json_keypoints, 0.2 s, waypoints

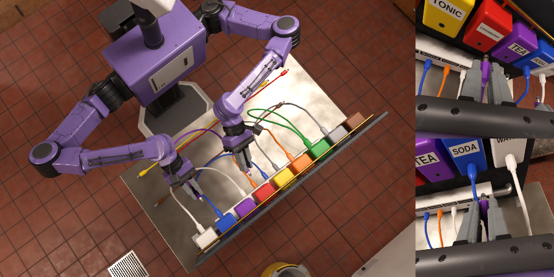R 532 -217 287, 82 0 -58, -4 -100 -5, 15. L 571 -35 311, 81 -29 -51, -5 -90 42, 15. Base. Camera 594 -211 1345, -17 13 -98, 64 77 -1
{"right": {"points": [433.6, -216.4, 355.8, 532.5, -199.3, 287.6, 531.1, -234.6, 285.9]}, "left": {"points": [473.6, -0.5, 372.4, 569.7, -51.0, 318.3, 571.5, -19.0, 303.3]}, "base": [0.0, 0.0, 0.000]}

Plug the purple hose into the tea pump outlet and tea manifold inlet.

{"right": {"points": [434.3, -225.8, 359.5, 532.8, -220.0, 290.5, 532.0, -240.3, 290.6]}, "left": {"points": [474.1, -0.6, 372.3, 570.6, -44.2, 314.9, 571.6, -25.8, 306.3]}, "base": [-0.2, 0.0, 0.000]}
